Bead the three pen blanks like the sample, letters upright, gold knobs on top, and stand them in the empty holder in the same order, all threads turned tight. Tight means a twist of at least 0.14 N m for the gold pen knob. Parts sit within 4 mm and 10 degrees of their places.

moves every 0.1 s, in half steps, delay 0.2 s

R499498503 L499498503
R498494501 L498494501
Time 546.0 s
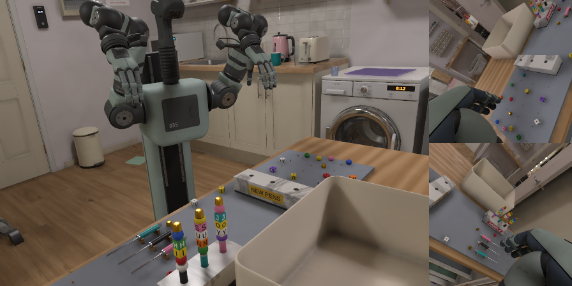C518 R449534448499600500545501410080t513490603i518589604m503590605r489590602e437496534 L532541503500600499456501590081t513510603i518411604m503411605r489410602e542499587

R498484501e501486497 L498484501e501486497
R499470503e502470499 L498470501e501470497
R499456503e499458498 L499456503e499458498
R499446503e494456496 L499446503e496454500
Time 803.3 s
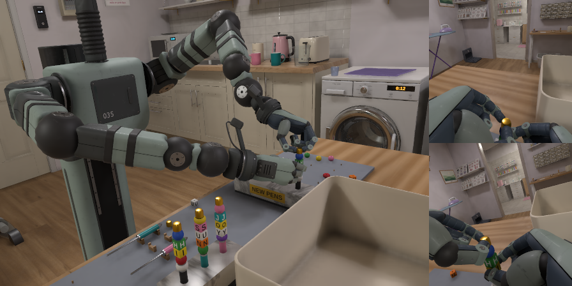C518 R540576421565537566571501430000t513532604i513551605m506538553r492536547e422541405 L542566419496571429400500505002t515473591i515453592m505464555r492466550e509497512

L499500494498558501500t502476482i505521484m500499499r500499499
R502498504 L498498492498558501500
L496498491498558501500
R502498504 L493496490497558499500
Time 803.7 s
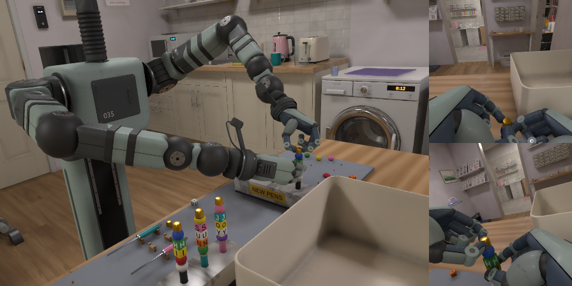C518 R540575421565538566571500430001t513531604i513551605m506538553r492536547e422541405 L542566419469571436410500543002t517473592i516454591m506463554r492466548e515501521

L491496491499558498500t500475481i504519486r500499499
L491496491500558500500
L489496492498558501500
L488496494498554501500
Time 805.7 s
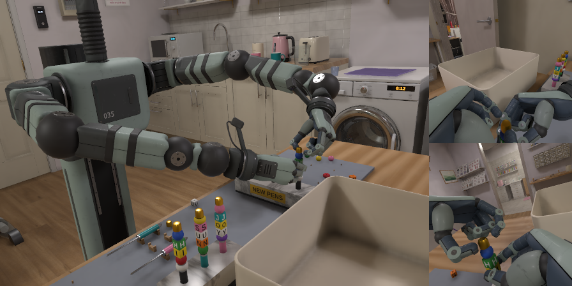C518 R540576421565538566572501430001t513531604i513550604m506538553r492537546e422541405 L542566418433571476467500594013t516479591i514444591m506463559r492466552e517526508

L495496507500442500500
L495500509500432500500e486422536
L495500507502418499500e476426518
L494500505502408499500t500498499i500502500
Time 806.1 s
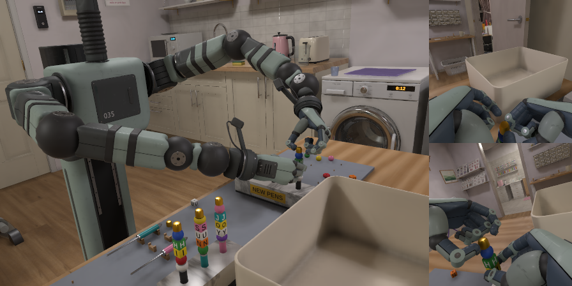C518 R540575421565538566572500430001t513531604i513550604m506538553r492537546e422541405 L542566419445570455436500577015t514480591i514441591m506464562r492467555e518511517

L492500506502406499500t500497499
L493500503501410497500t500493498i500506498m500500498r500499498
L494498501501430497500t500499500i500501500m500499500r500499500
L493498499501454497500t501495498i501505498m500500499r500500499
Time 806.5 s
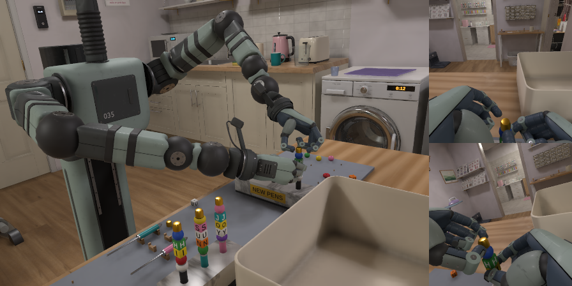C518 R540575421565538566572500430001t513531604i513550604m506538553r492537546e422541405 L542566419483570431403499522012t514478590i514443591m506464562r492467555e512497518

L497500499500476500500t500503501i500498501m500500501r500500501
L498500501500490500500
Lr500500501
hold
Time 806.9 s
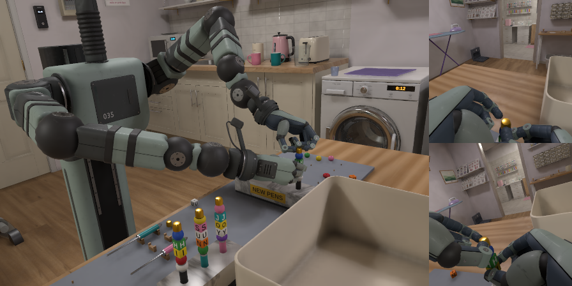C518 R540575421565537566572501430001t513531604i513551604m506538553r492537546e422541405 L542566419505570429400500493009t514476590i515445591m506464561r492466555e504495507

hold
hold
hold
L497500499
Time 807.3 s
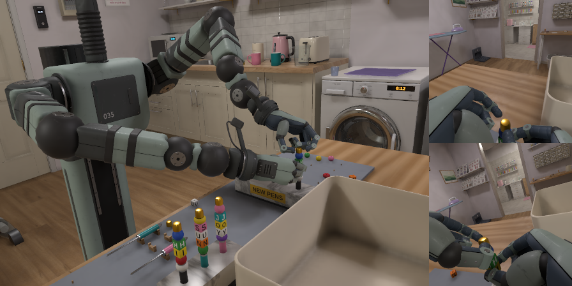C518 R540575421565538566572501430001t513531604i513551604m506538553r492537546e422541405 L542566419505570429400500493012t514478591i515443591m506464562r492466555e504495507

hold
L498498501
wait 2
Lt500497500i500503500
Lt500495500i500505500
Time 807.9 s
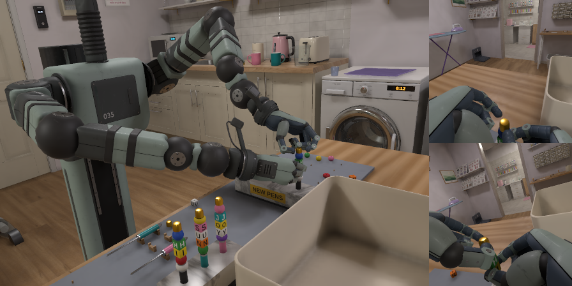C518 R540575421565538566572501430001t513531604i513551604m506538553r492537546e422541405 L542566419505570429400500493012t514478591i515443591m506464562r492466555e504495507

L496496502
Li500505500
Lt500503500i500505500
Rt505537477i508464477 L499498503500504500500
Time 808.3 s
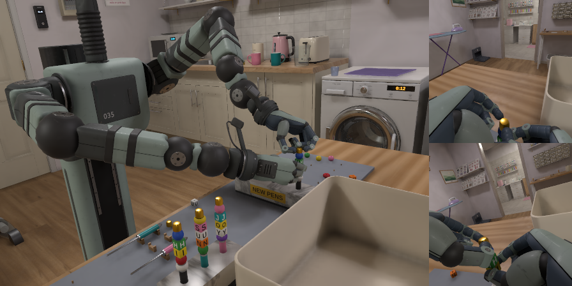C518 R540575421565538566572501430001t513531604i513551605m506538553r492537546e422541405 L542566419505570429400500493006t514474591i515448591m506464562r492466555e504495507

L500500500500516500500i500505500
L500500500500530500500i500505500
L502500499500544500500i501505500
L502498499500552500500t501495498i501504497
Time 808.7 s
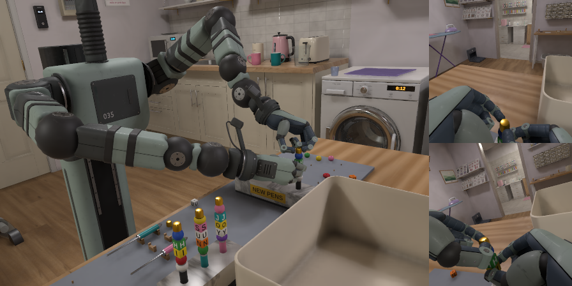C518 R540575421565537566572501430001t513531604i513551605m506538553r492537546e422541405 L542566419500571429400500500007t514477591i515452592m506464562r492466555e505495508

L499498498498556501500t502485494i503511492m500500498r500500498
R499498503 L498498496498558501500t503477488i504517485m500500497
L498496496498556501500t503478487i505519484r500500497
R500498504 L496496495500556500500t502476485i505521483m500500497
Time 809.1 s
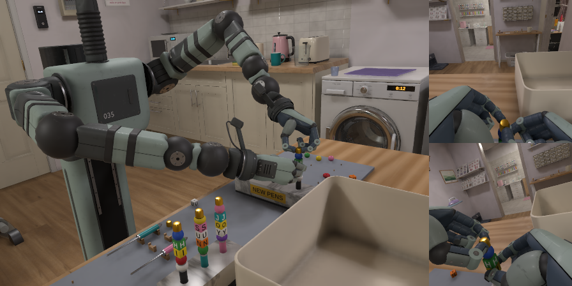C518 R540575421565538566571501430001t513531604i513551605m506538553r492537546e422541405 L542566418473570434407500537004t515475590i516454591m506464561r492466555e511497517

L496496495499558498500m500500497r500500498
R500498504 L494496496498558501500t501476484i505521484r500500498
L494494496498556501500m500500497r500500498
R500498504 L492496497498556501500
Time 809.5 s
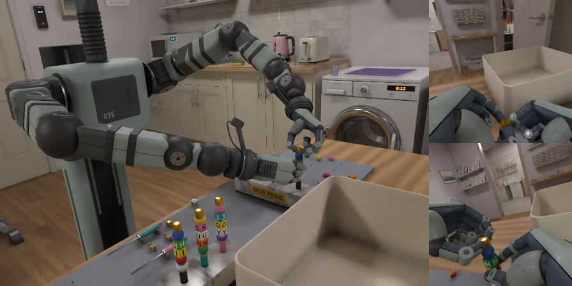C518 R540575421565538566571501430001t513531604i513551605m506538553r492537546e422541405 L542566418450571451430500571003t517474591i516455591m506463557r492466552e516505519

L491496495500550500500t500476483m500500498r500500498
L490496498500540500500
Rt505539475i508466477 L490496498500524500500m500499498r500500498
L491498500t499480488i504517488
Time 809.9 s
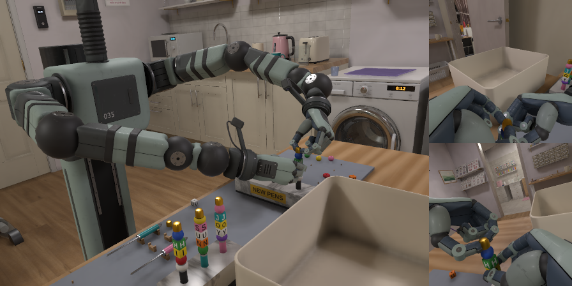C518 R540575421565538566571500430001t514530604i513550604m506538553r492537546e422541405 L542566418435571472461501592003t518475592i516455591m506463555r492466550e518519511

Lt499492496i501506497m499500500r500500501
L492498502t499500500i500499500m500501501r500500501
Lt500501500
Li500499500
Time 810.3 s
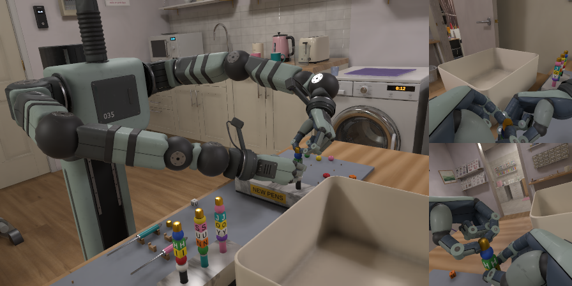C518 R540575421565538566571500430001t514529604i513549604m506538553r492537546e422541405 L541566419434571477468501595004t518475593i516455591m505463554r492466549e517526507

L494498501t501501499i500499500
Lt501503499i500497500
Lt499505499i499491500m500500503r500500502
Lt497507498i498489500m500500505r500500504
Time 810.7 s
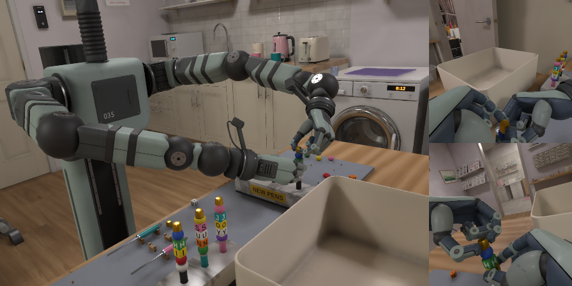C518 R541575421565538566571500430001t513530604i513549604m506538553r492537546e422541405 L541566418433571477468501595006t518477592i516453591m506464554r492466549e517526507

Lt496506498i498490500m500500505r500500505
Lt497501499i499494500m500500505
Lt499498500
Lt499498500i500502500m499500503r500500501
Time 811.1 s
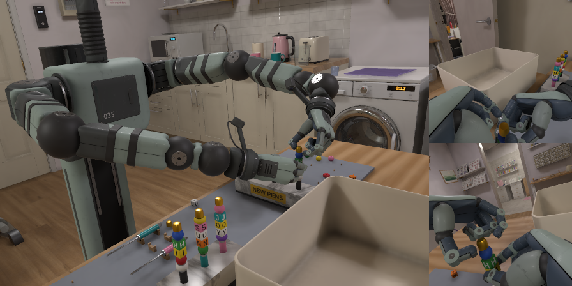C518 R541575421565538566572501430001t513530604i513549604m506538553r492537546e422541405 L541566418433571477468501595019t515484590i514442591m506464559r492466554e517526507

R496498500 L497498504t500496500
R495498498 L499498503
L497498504t501489497i502509496m500500498r500500499
Lt500499500i500501500m500499500r500500501
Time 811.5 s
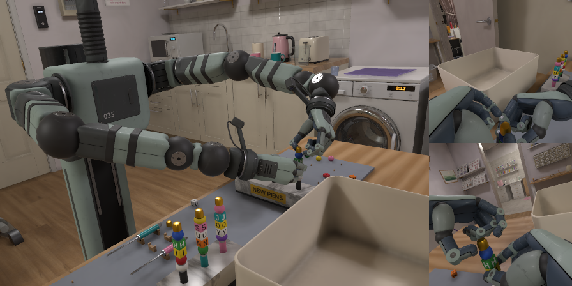C518 R541575421565538566572501430001t513530604i513549604m506538553r492537546e422541405 L541566418433571477468501595015t514481590i514443592m505464562r492466555e517526507

Lt500498499i501503499r499500500
Lt500502501i499496502r500500501
hold
Lt500501501
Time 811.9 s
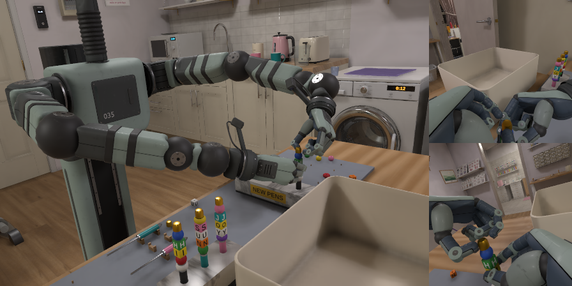C518 R540575421565538566572501430001t513530604i513549604m506538553r492537546e422541405 L542566419433571477468501595010t514477590i515446591m505463562r491466555e517526507

hold
L494498505
hold
hold
hold
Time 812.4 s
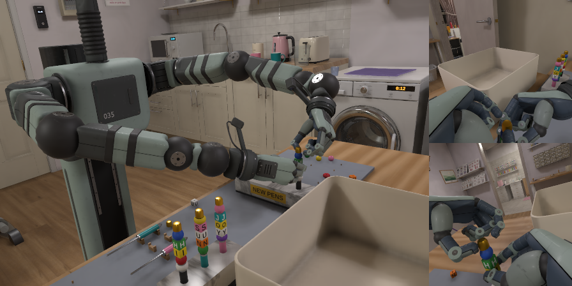C518 R540575421565538566572501430001t513530604i513549604m506538553r492537546e422541405 L541566419433571477468500595012t514478591i514444592m505463562r492466556e517526507

hold
L496496500500484500500t500502500i500498500
L495496503500468500500
L495494507500452500500
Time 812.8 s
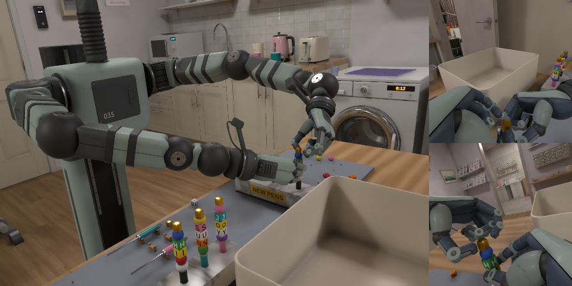C518 R540575421565538566572500430001t513530604i513549604m506538553r492537546e422541405 L541566419434571476466500594012t514478591i514443592m505463562r492466556e517526508

L495498507500438500500e486410531
L495500507500428500500
L494500505502416499500
L494500505502408499500t500499500i500501500
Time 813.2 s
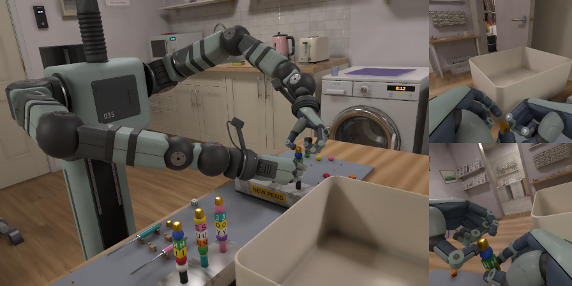C518 R540575421565538566572500430001t513530604i513549604m506538553r492537546e422541405 L541566419447570452433500574015t514480591i514442592m505463562r492466556e516508516

L494500505502406499500t500495499i500505499m500500499r500500499
L493500503502414499500t500499500i500501500m500501500r500501500
L492498502501436497500t500495498i500505498m500500499r500500499
L493498499499460498500t500501500i500499500m500500501r500500501
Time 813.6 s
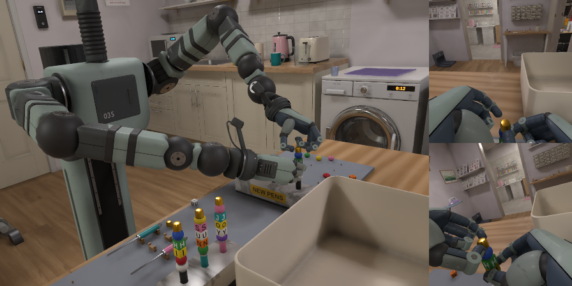C518 R540575421565538566572500430001t513530604i513549604m506538553r492537546e422541405 L542566419487570430402499518012t514478590i514444591m505463562r492466555e508493514

L497500499500482500500
Lt500502501
hold
hold
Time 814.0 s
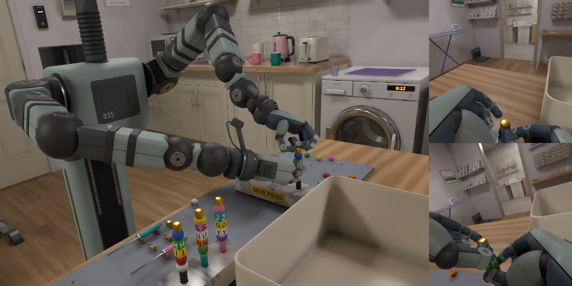C518 R540575421565537566572501430001t513530604i513549604m506538553r492537546e422541405 L542566419505570429400500493011t514477590i514444591m505463562r492466556e500492505

hold
hold
L498500501
Ri508467479 L500500500
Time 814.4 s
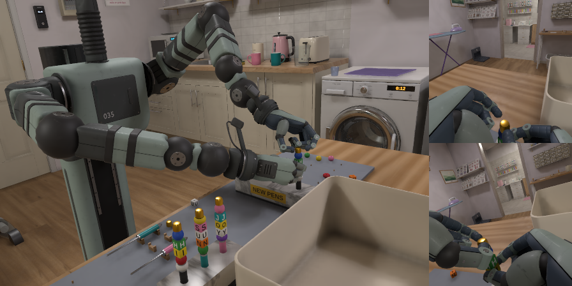C518 R540575421565538566572500430001t513530604i513549604m506538553r492537546e422541405 L542566419505570429400500493012t514478590i514443591m505463563r492466556e500492505

hold
hold
hold
Ri508466477
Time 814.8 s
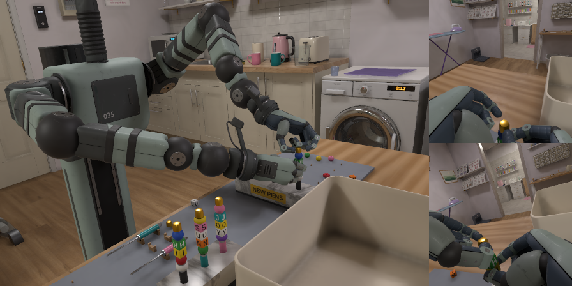C518 R540575421565538566572500430001t513530604i513550604m506538553r492537546e422541405 L542566419505570429400500493012t514478590i514443591m505463563r492466556e500492505

Lt500497500i500502500
L496498502t500495500i500504500
Li500504500
Li500505500
L497498504t500503500i500505500
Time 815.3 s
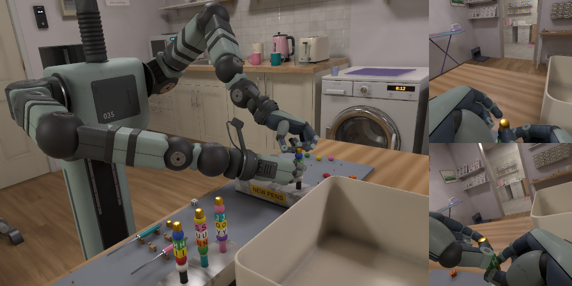C518 R540575421565538566572501430001t513530604i513550605m506538553r492537546e422541405 L542566419504571429400500493008t514475591i515445591m505463563r492466556e500492505

Li501505500
L499498503500504500500i501505500
L500498500500518500500i501505500
R499498503 L499498498500534500500i500505500
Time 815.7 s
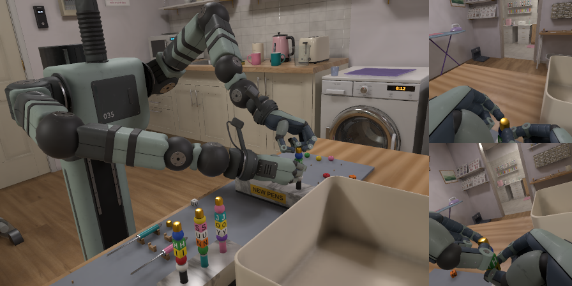C518 R540575421565538566572501430001t513530604i513550605m506538553r492537546e422541405 L542566419504571429400500494007t514477591i515450592m505463563r492466556e500492505

L502498499500548500500t500498499i500501499r500500499
L499498498498554501500t501491497i501507495m500500498r500500498
L498498496498556501500t502483492i503514489m500500497r500500497
R499498503 L498498496498558501500t503477487i505519484
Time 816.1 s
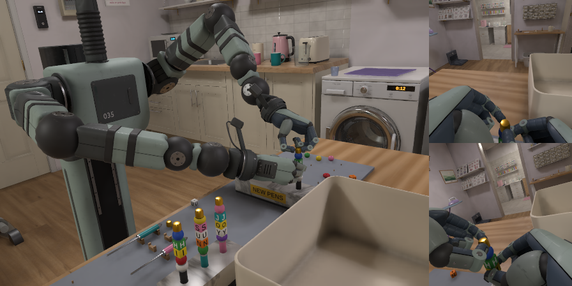C518 R540575421565538566571500430001t513530604i513550605m506538553r492537546e422541405 L542566419485571431402500520006t514477590i516453592m505463563r492466556e505492511

R500498504 L497498495498558501500m500500497r500500498
L496496495497556499500t502477486i505521484m500500497r500500498
L494496496499556498500r500500498
L493494495500558500500t501477484m500500497r500500498
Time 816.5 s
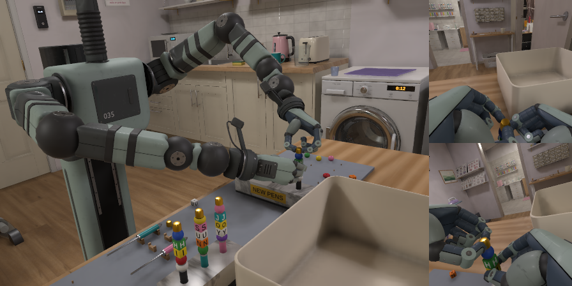C518 R540575421565538566571501430001t513530604i513550605m506538553r492537546e422541405 L542566418459570442419500558003t516474591i516454591m505463559r492466553e512499517

R500498504 L490494494498558501500r500500498
L491496495498554501500
L488494494500548500500m500500498r500500498
R500498504i507467479 L489496496500536500500
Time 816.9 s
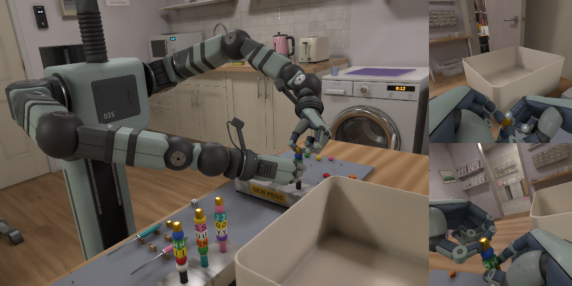C518 R541575421565538566571501430001t514530604i513549604m506538553r492537546e422541405 L542566419440571463449501586003t517474592i516454591m505463556r492466550e517511514

Lt499476482i505520485m500500498r500499498
L489496501t499484490i503513492m500500499r500500499
Lt499497499i500503499m500500501r500500501
R500498504 L491496500t500501500i500499500
